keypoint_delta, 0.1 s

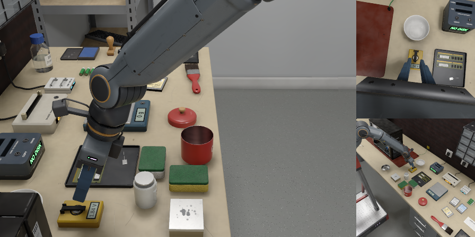R -208 553 559, -38 93 2, 4 0 100, 30. Camera 639, 0 56 83, 100 1 0

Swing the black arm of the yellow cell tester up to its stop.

R499505500499499500497498500
